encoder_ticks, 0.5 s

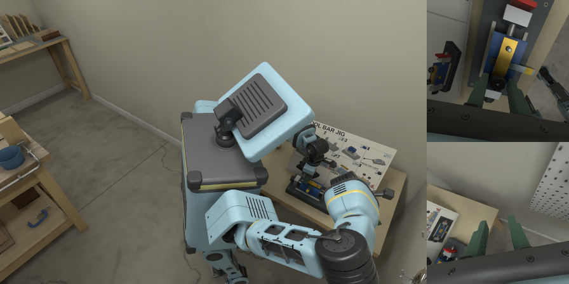R joints -26 137 41 127 -104 62 94, 459 -260 324, 63 -14 -77, -23 -97 -1, 34. L joints 82 27 -84 100 -103 92 29, 423 89 105, -1 0 -100, -69 -73 0, 33. Torso joints 518. Base. Camera -102 -642 1125, 8 72 -69, 99 -15 -5
1755,3601,2518,3495,867,2750,3114,34,2985,2350,1093,3187,876,3091,2383,33,518,0,0,2048

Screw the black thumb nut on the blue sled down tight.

1752,3602,2517,3494,866,2749,3114,34,2949,2345,1135,3185,850,3123,3080,33,518,0,0,2048
